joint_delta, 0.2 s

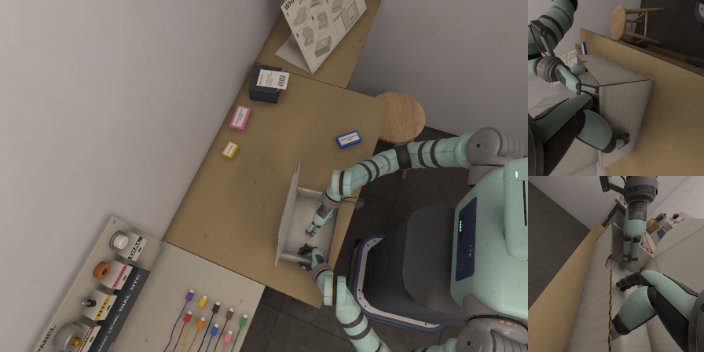R joints 34 19 -28 108 71 -98 18, 448 -30 834, 0 1 -100, 49 87 1, 81, tips 13 -11 103, 17 89 104, 4 90 105. L joints 25 25 -22 118 62 -85 -40, 484 102 856, 65 7 -75, 1 99 11, 18, tips 14 -26 104, 18 -57 105, 4 -54 104. Torso joints 232. Base. Camera 480 263 1977, 16 -34 -93, -97 -25 -8

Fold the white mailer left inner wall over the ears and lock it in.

R508497492482504489505500t500500501i500500500m501504501 L502504503496506502496484t503476490i499518494m500505498 B500500500
